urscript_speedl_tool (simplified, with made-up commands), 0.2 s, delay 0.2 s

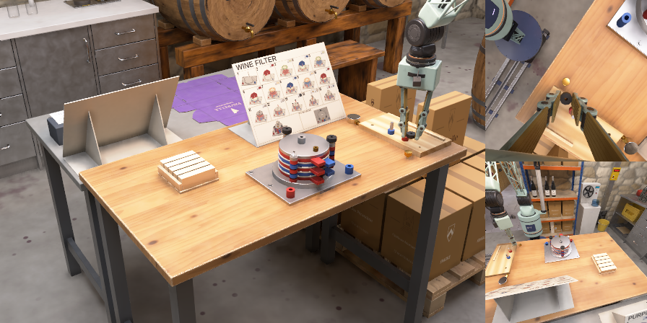R 544 833 1697, 1 100 1, -88 0 47, 31. Camera 899, -1 48 88, 100 2 0

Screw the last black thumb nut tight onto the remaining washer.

speedl(in_tool([0.089, 0.109, -0.047, 0.00, 0.01, -1.38]), a=5)
rq_move(226)
